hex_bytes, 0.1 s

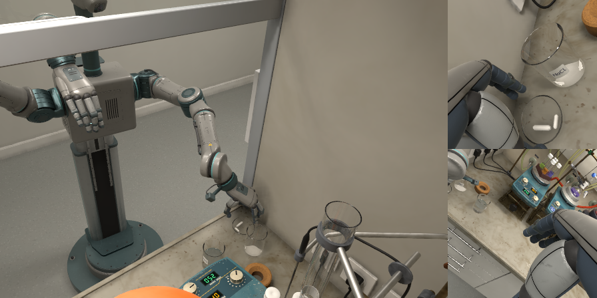R -312 496 782, 0 100 0, 71 0 -71, 93, tips 15 -10 122, 21 103 119, 4 105 123, -13 105 119, -28 101 98. L 132 832 775, 3 100 8, -98 1 18, 74, tips 15 -3 122, 24 -92 122, 6 -92 123, -9 -31 79, -18 -33 70. Camera 1784, 5 59 81, 100 -8 0

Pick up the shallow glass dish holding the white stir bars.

8008008008008008000008008008008008008008008008008008008008008008008037F081B7F480C7D22FD8008188038017EE8008007E2800800800800800800800
